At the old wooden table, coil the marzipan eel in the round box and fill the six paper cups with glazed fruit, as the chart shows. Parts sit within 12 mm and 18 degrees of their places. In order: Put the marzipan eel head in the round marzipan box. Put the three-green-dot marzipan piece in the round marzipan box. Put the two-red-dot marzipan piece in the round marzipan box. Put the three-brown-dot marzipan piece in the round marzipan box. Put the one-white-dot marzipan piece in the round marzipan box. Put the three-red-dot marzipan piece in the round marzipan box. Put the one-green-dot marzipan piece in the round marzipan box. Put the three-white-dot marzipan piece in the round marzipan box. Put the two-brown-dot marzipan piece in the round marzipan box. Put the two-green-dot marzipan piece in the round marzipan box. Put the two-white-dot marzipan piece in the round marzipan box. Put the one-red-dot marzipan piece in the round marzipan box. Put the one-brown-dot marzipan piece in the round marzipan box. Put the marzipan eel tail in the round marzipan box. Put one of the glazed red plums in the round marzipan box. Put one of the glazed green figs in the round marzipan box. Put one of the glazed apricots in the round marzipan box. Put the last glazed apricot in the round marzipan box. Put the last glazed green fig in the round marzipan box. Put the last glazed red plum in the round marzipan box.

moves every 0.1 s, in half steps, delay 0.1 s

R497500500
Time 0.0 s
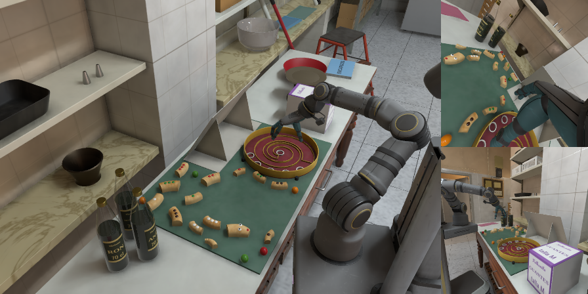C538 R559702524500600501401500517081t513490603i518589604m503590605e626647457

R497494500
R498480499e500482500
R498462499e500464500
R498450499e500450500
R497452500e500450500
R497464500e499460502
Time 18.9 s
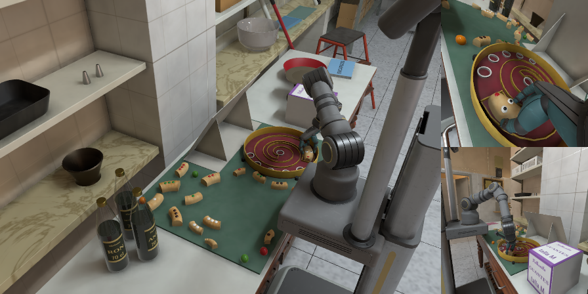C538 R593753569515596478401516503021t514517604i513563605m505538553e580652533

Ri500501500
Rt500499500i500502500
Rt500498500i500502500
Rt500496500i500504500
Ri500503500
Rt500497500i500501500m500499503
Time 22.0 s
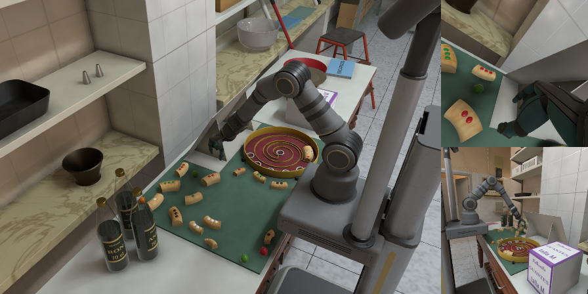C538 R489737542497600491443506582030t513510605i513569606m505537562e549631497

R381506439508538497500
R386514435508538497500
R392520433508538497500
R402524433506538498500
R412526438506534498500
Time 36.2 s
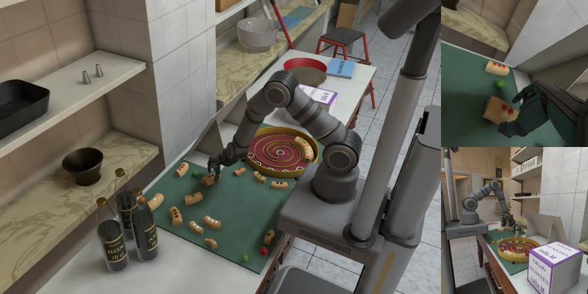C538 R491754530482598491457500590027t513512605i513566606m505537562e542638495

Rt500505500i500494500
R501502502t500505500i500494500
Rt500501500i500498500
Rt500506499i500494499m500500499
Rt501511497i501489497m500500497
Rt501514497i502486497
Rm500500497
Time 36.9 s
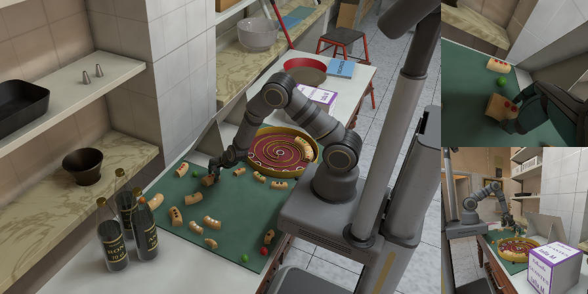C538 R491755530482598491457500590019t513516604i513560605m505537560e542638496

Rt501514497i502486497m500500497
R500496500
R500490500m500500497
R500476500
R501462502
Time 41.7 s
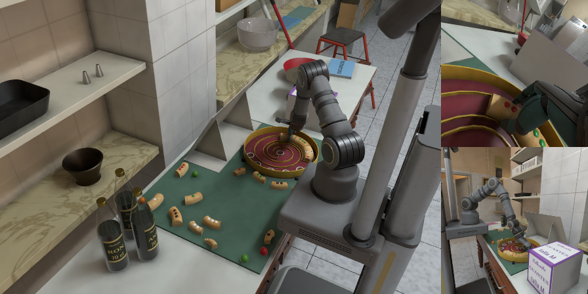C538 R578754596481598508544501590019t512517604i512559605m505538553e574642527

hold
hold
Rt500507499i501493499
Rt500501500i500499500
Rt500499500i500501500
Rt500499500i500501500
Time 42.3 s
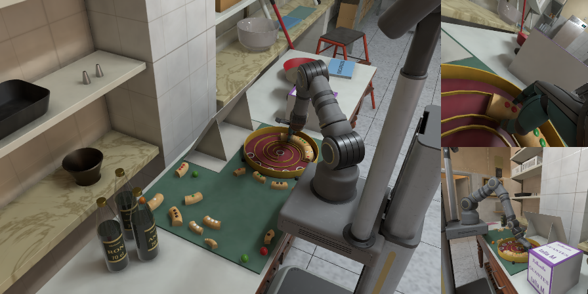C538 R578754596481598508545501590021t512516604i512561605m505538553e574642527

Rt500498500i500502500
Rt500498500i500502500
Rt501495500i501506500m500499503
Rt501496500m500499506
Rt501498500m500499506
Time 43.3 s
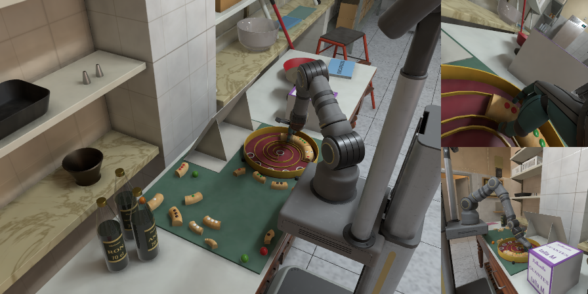C538 R578753596481598508545501590028t513511604i513568605m505536562e573641526

R495458494500498500500i500499500
R487448485500492500500
R466444468499482498500
R444446444498468497500
R421454422498456497500
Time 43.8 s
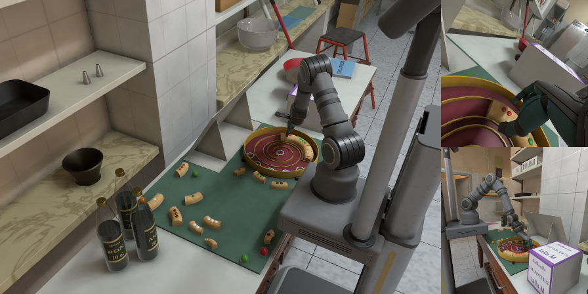C538 R573742591481598506535501593028t513511604i513567605m505536562e574632519

R404466406496446495500
R396480398496440495500
R390490394496438495500
R390496394496438495500
R389500393498438494500
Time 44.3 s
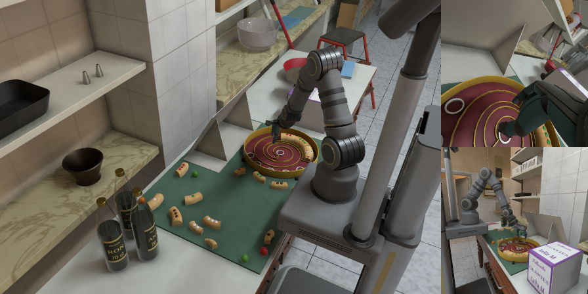C538 R550737568485599497492502600028t513511604i513567605m505536562e576623508

R392502393498438494500
R391500391499438496500
R392500393499438496500
R391500391499438496500
R392500393501438494500
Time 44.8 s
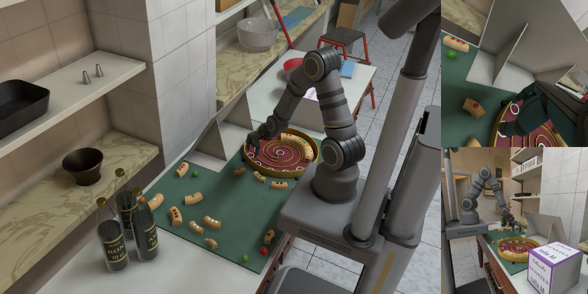C538 R526737544493599491446504584028t513511604i513567605m505536562e571620502

R391500391501438494500
R391500391501440494500
R392500393502440496500
R392500393502440496500
R394500392502440496500
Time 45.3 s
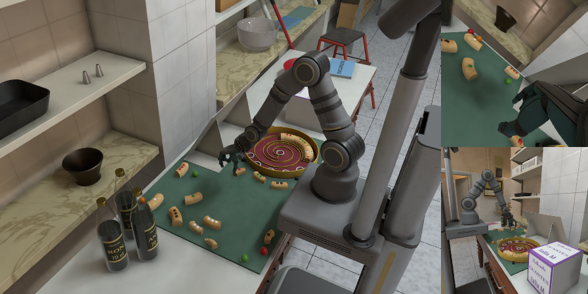C538 R502738519502600492413506550028t513511604i513567605m505536562e562622497

R393502390503438498500
R393506390503438498500
R394512392504440499500
R394518392504440499500
R397524397504442499500
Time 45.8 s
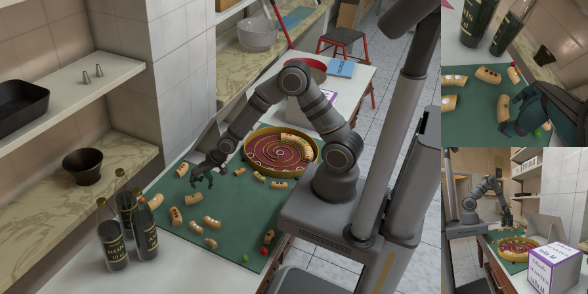C538 R477740494507600497400507504028t513511604i513567605m505536562e549630495

R404526402504444499500
R421524419503454500500
R442518441503466500500
R466512468501480502500
R485504486
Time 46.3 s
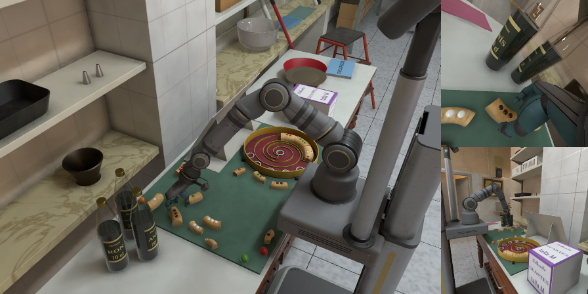C538 R461745478508600503405509471028t513511604i513567605m505536562e538642494

hold
hold
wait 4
R502498503
hold
hold
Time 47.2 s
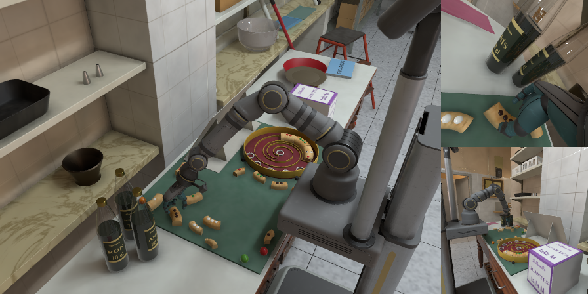C538 R460745477508600503405508470028t513511604i513567605m505536562e538643495

hold
R500510503
R499520506
R498532507500502500500
R498536507
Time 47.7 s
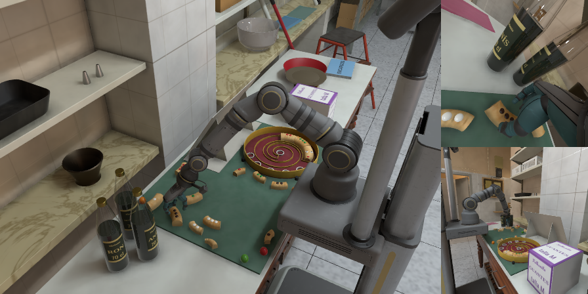C538 R460748478508600503405508471028t513511604i513567605m505536562e537645495

R500538503
R500534503t500503500i500497500
R500524503t500505500i500495500
R501516502t500505500i500495500
Rt500505500i500495500
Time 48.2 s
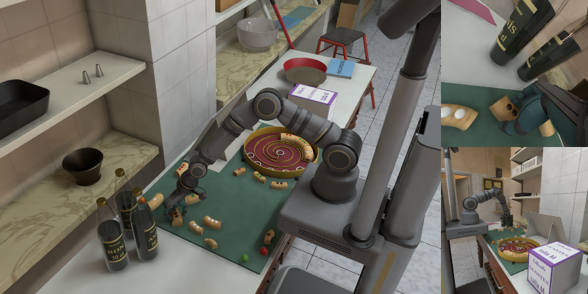C538 R460755478508600503405508471022t513515605i513563605m505536562e535650495

Rt500504500i500494500
Rt500501500i500499500
Rt501504499i501494499
Rt501510498i502489498m500500498
Rt501514497i502486496m500500497
hold
Rt501514497i501486497m500500497
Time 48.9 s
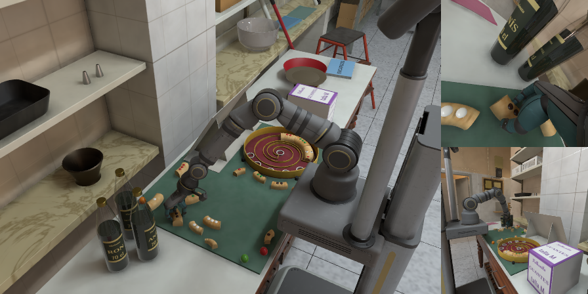C538 R460755478508600503405508471017t513518604i513559605m505536560e535650495

R501494502i501487497
R500486503m500500497
R500466503
R501448502
R501432502m500500498
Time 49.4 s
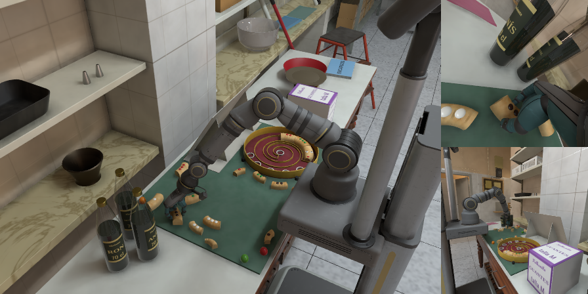C538 R460752478508600503405508471017t513518604i513559605m505536556e536647495

R500426500
R500436500
R500452500m500501498
R501472502
hold
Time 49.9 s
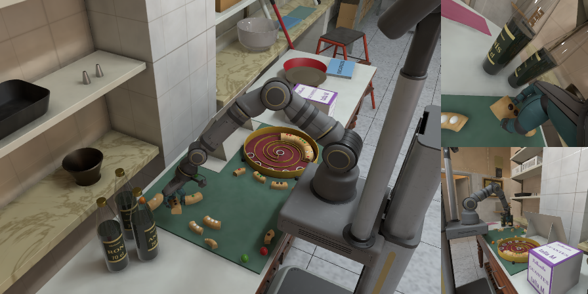C538 R460738478507600503405508471017t513518604i513559605m505537554e541639495

hold
hold
B500499500
B500490500
B499475500
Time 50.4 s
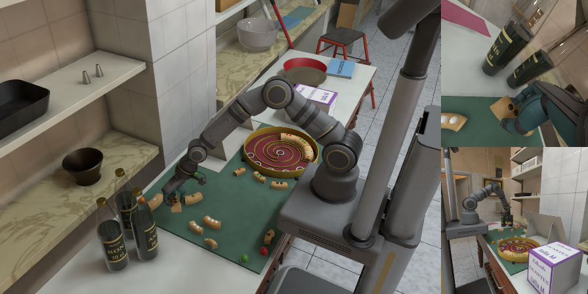C538 R460738479508600503405508471018t513518604i513559605m505537553e542639496

B498461500
B498454500
B499456500
R499500498 B499467500
B499483500
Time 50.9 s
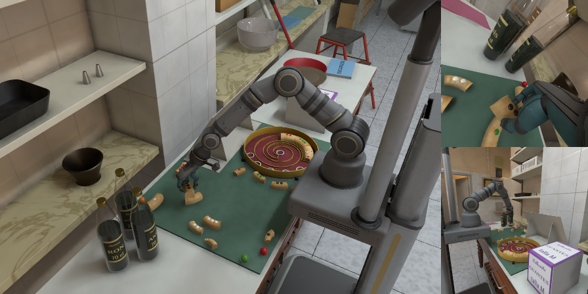C538 R472737498508600502405508471018t513518604i513559605m505537553e553639514

hold
hold
hold
hold
hold
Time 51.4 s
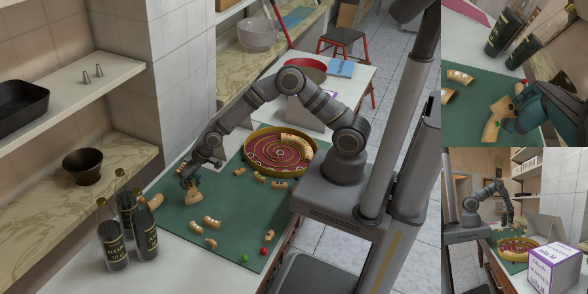C538 R472738498508600503405508471018t513518604i513559605m505537553e553639515

hold
R517498510500494500500
R538498522500488500500
R573500546500476500500
R604500565500464500500
R627500583500456500500
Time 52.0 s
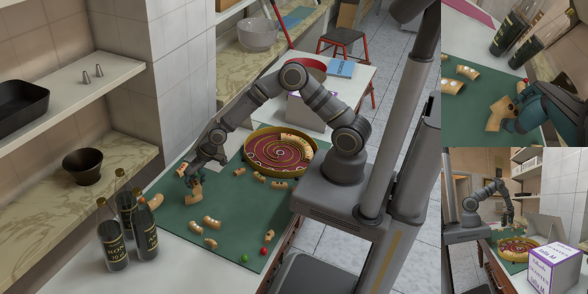C538 R478738502507600503407508465017t513518604i513559605m505537553e557638521

R637498593500450500500
R638498600500448500500
R633498604500446500500
R628500607499446498500
R622500609499446498500
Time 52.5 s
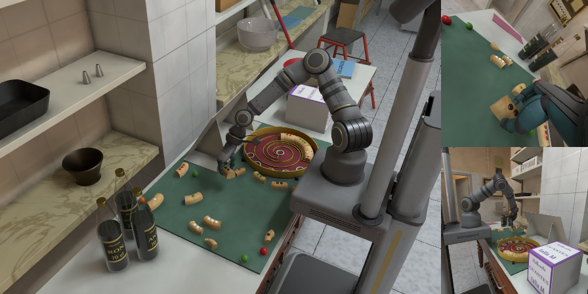C538 R510737525504600507429508430017t513518604i513559605m505537553e590642548

R615500614499446498500
R609500619500446500500
R602500623500446500500
R596500625502446499500
R590504630500446497500
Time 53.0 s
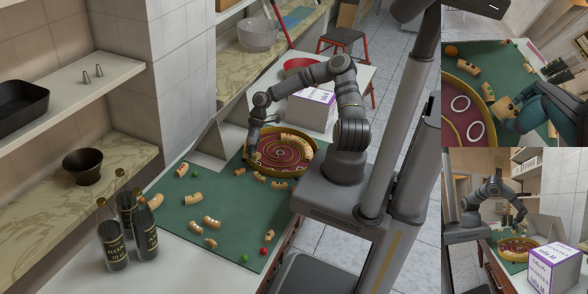C538 R535737551500600508464508407017t513518604i513559605m505537553e608651554

R584508632500448497500
R578514637499448498500
R570518637500448500500
R561522634502450499500
R551522624502454499500
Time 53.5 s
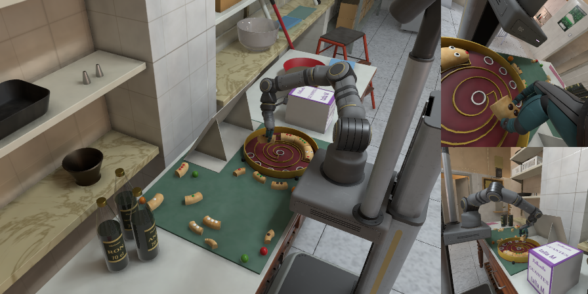C538 R553740581496600507503507400017t513518604i513559605m505537553e604662558

R538518596502464499500
R524512564502476499500
R512506533502486499500
hold
R501500504
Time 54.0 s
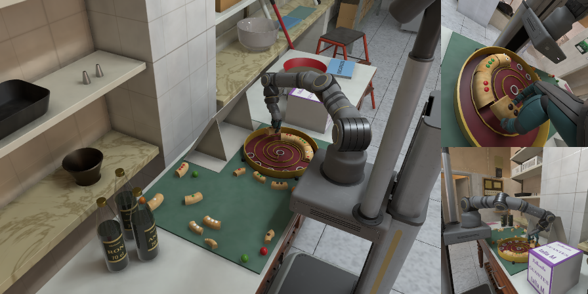C538 R560743598494600506525508403017t513518604i513559605m505537553e595671558

R500500500502500499500
hold
hold
R498510501
R497524500500498500500
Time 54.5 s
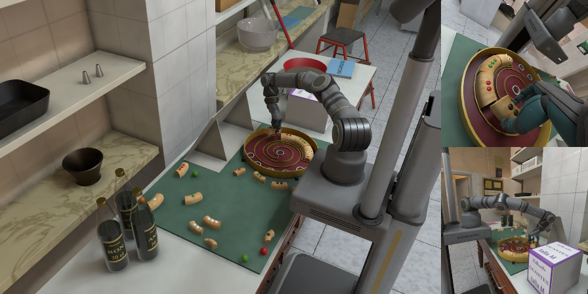C538 R560743598495600507525508404017t513518604i513559605m505537553e595671558

R497536500
R500540500500500500500
R503536500500502500500
R504530499500504500500
R506520501500506500500
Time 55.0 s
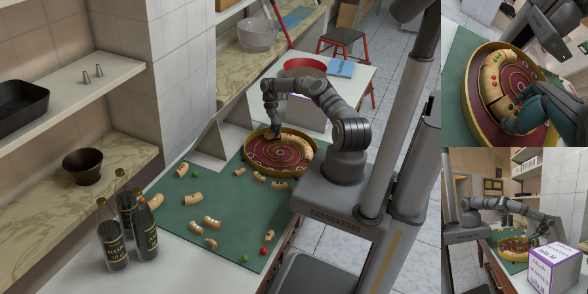C538 R560751598495600507525508404017t513518604i513559605m505537553e593677558

R504512502
R503506500500504500500
R500502500
hold
hold
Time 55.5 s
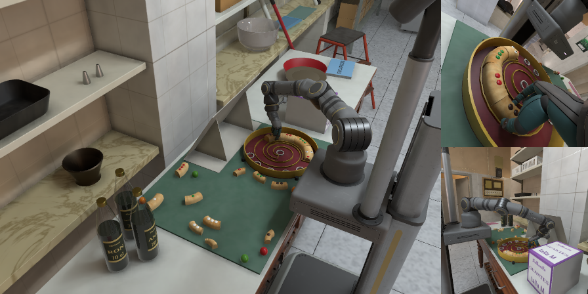C538 R561754599495600507522508403017t513518604i513559605m505537553e593678558

hold
hold
hold
R499498498
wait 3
Rt501507499i501493499
Rt499500500i500499500
Rt500499500i500501500
Rt500499500i500501500
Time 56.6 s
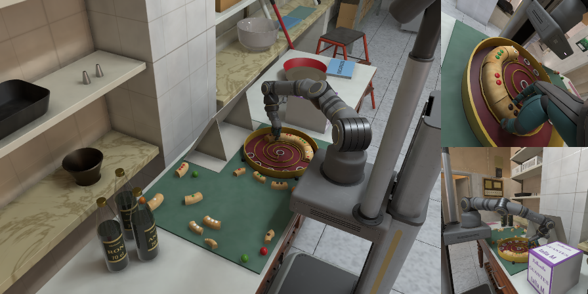C538 R560754598495600507522508403020t513516604i513560606m505537553e593678558

Rt500498500i500502500
Rt500498500i500502500
Rt500495500i500505500m500499503
Rt500497500m500499506
Rm500499507
Rm500500505
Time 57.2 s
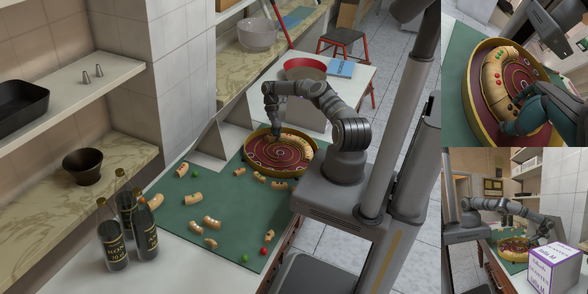C538 R560754598495600507522508403026t513512604i513566606m505536558e593678558

Rm500500504
R500496500
R500486500
R500472500
R495458494502506499500t500501500e524474502
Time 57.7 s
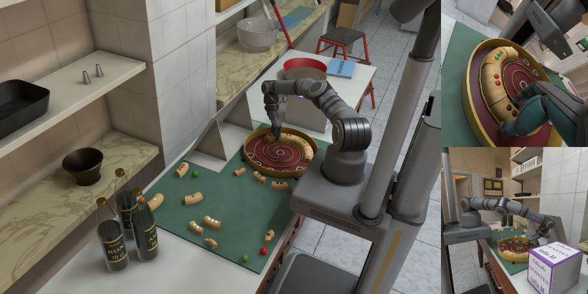C538 R560752598495600507522508403027t513512604i513566606m505536562e594676558

R490450483500514497500e527464503
R477444462501536494500e538448502
R457446435497562490500e545442497
R438454409495584486500e549436492
R424466392491598484500e543440488
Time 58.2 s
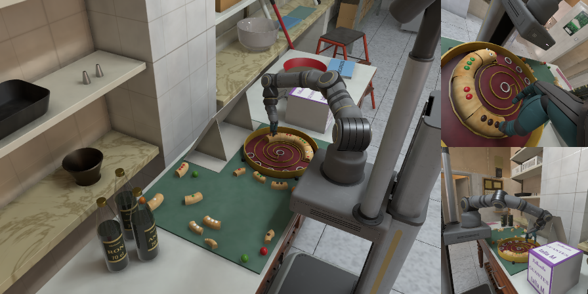C538 R554740588503600508489508401026t513513604i513566606m505536562e602665558

R413478385488604484500
R408490384485604486500
R403498385485602489500
R400500387484596492500
R395500391485592496500
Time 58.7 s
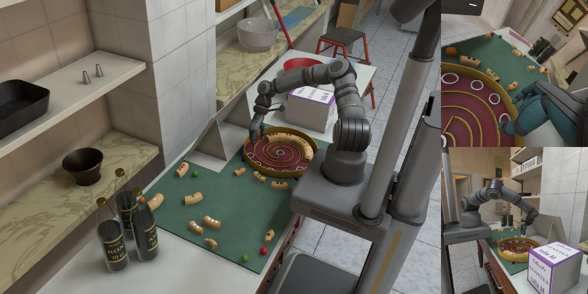C538 R533738562515598491423505437026t513513604i513566606m505536562e606653555

R392500393484586499500
R389500395486582501500
R386500398486576501500
R381500401487570502500
R376500402488566504500
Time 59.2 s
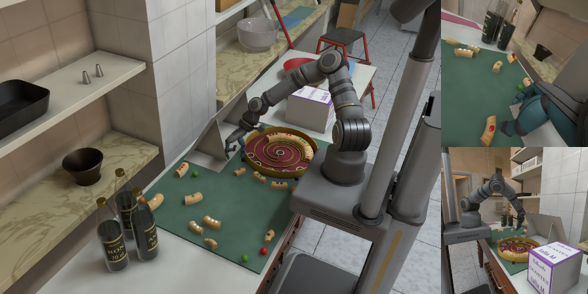C538 R511738540506596474401503488026t513513604i513566606m505536562e596644550

R370500404489562505500
R366500405492556506500
R361502408493550508500
R358504411495546506500
R353510411495542506500
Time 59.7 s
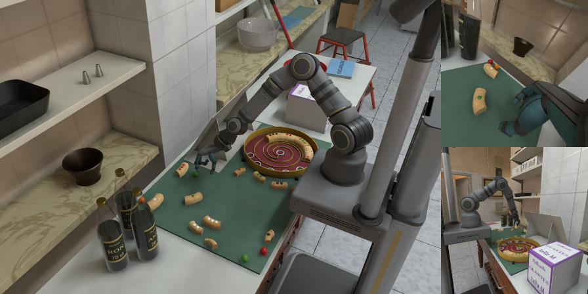C538 R478739517490594467406502535026t513513604i513566606m505536562e562638529

R347516413496536505500
R348522418498530507500
R353522424499524506500
R374518433500518507500
R404510444502510506500
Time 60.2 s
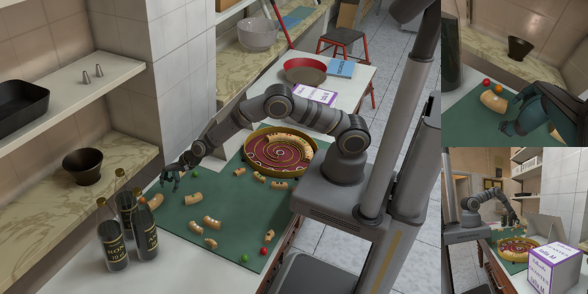C538 R448744502481592467416502555026t513513604i513566606m505536562e543650500

R443506463
R473502480
hold
hold
hold
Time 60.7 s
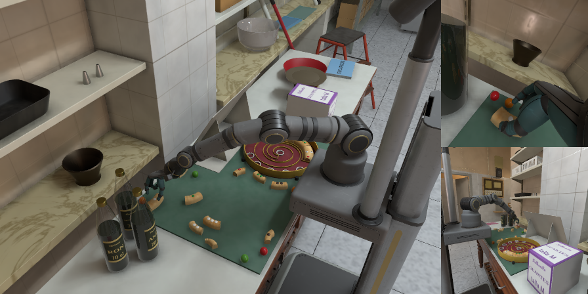C538 R438745495478592468418500557026t513513604i513566606m505536562e539664486

hold
hold
hold
R502498503
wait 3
R499508506
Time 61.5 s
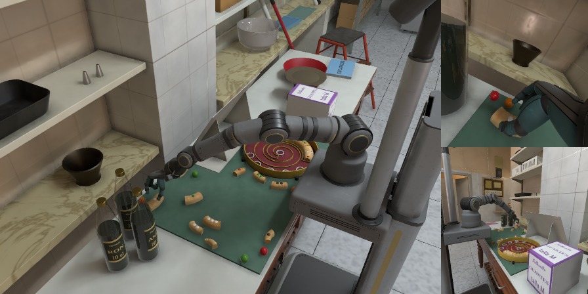C538 R438745496478592469418500557026t513513604i513566606m505536562e539664486

R500518510498502501500
R498532511
R500538510500504500500
R499536506500502500500
R501532502t500503500i500497500
